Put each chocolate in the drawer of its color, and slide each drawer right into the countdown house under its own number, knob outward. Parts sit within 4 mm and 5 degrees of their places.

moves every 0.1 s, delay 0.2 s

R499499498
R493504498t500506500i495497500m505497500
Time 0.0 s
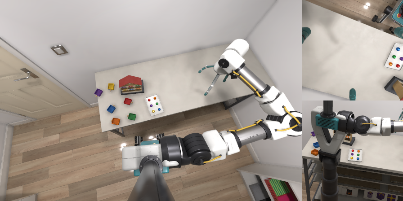C569 R595691356500600500400500491175t500404700i583548700m417548700e637636277

R483512498500501500500t500512500i490494500m510494500
R472521498500502500500t500512500i490494500m510494500e499505507
R465527497500503500500t500511500i491495500m509495500e498503509
R462531497500504500500t500511500i490495500m510495500
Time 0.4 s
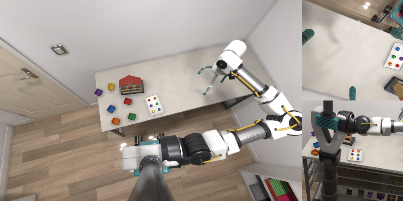C569 R592694356500600500400500492161t500413700i575543700m425543700e637636278

R460532496500504500500t500511500i490495500m510495500
R460533496501504500500t500511500i491495500m509495500e494502517
R460533496501504500500t500511500i491494500m509494500
R460533497501504501500t500511500i491494500m509494500
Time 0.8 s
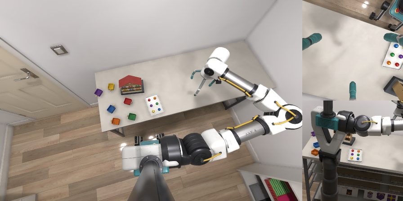C569 R579705356501600499400501496134t500427700i563537700m437537700e635635283

R460533497500503501500t500511500i490494500m510494500
R460533497500503501500t500511500i490495500m510494500
R460533496500503501500t500511500i490494500m510494500
R460533496501504501500t500511500i490494500m510494500e486507527
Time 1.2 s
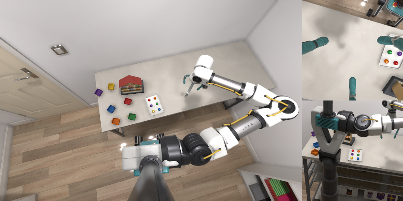C569 R566717355501600500400501500106t500441700i552530700m448530700e632634291

R461533496501504501500t500512500i490494500m510494500e485510528
R461533497501504501500t500512500i490494500m510494500
R462534497500503501500t500512500i490494500m511494500
R462535497500503500500t500512500i489494500m511494500
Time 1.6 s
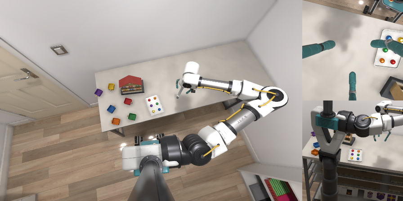C569 R553729354501600500400501505077t500456700i540523700m461522700e626635302

R462535497500504500500t500513500i489494500m511494500
R462535497501504500500t500511500i489494500m511494500
R463535497501504501500t500506500i495497500m505497500e473513529
R463536496501504501500t500503500i495497500m505497500
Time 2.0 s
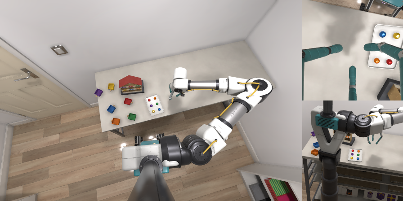C569 R540741353501600499400501509046t500472700i526515700m474515700e618637314

R464536496501504501500t500505498i495497498m505497498
R463536496500505501500t500510497i489493496m511493496
R464536497500504501500t500499500i499500500m501500500
R464536497500504500500m497502502
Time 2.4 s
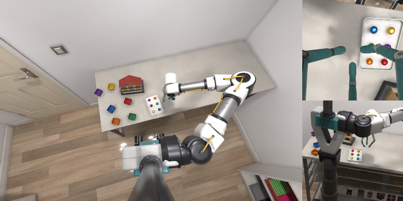C569 R528753353501600500401501514030t500479699i519511699m481511699e607641325

R465537497501504500500t500494502i505503502
R469535497501504500500e472523517
R476531498501504501500
R485521498
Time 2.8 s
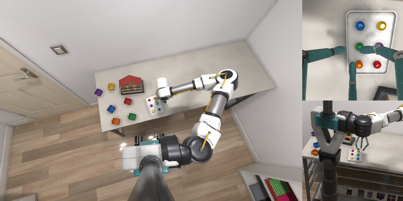C569 R516767352501600499402501519032t500477700i519511699m481511700e596650334

R493511498
hold
hold
hold
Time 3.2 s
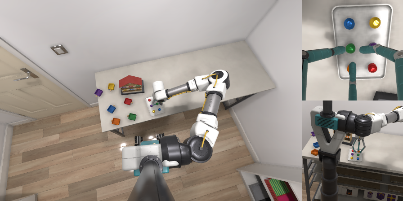C569 R511774351500600500402500522032t500477700i519511699m481511700e590656337

hold
hold
R498498498
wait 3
R500500499
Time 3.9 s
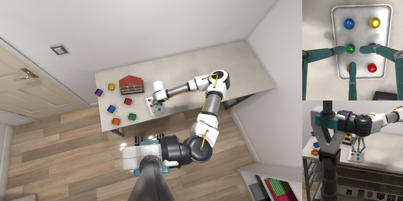C569 R511774351500600500402500522032t500477700i519511699m481511700e590656337

R502508500
R505516500500501499500
R504519500
R502515500
R500508499
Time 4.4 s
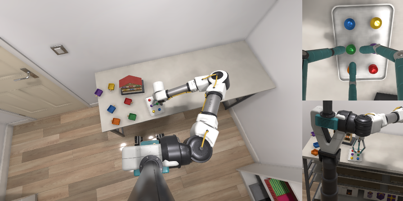C569 R512776352500600500402500522032t500477700i519511699m481511700e590658337

hold
hold
R499499499
hold
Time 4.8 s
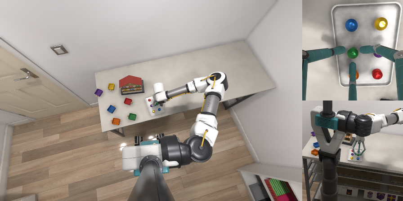C569 R513781352501600500403501523032t500477700i519511699m481511700e589661337

hold
R499501499500499500500
R499504500
R499506500
R499506499
R499506499500500501500
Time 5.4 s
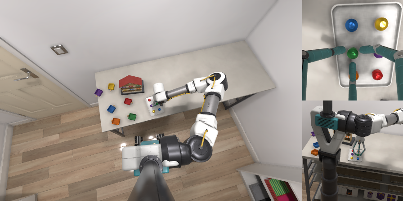C569 R512782352500600500402500522032t500477700i519511699m481511700e589661337

R499505499
R499505499
R499499499
hold
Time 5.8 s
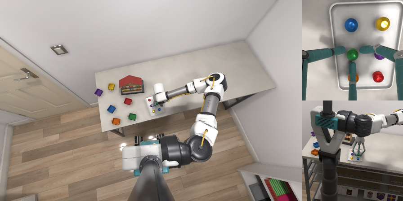C569 R512784352500600500402500522032t500477700i519511699m481511699e589663337

Rm499501500
hold
Rm498501500
Rm499500500
R499498499
R500497498
